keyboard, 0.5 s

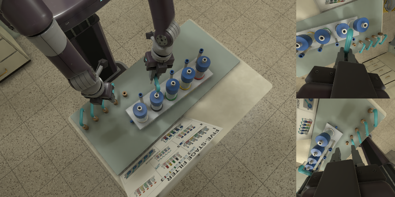R -189 741 258, 7 100 6, -99 7 11, 36. L -6 740 349, -19 97 -17, -95 -22 -22, 13. Base. Camera 1854, -4 95 32, 100 4 0

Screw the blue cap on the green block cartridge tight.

R> a12 f4 s4 k3 q5 j3 L> d9 f30 w8 i8 e12 l11 x13
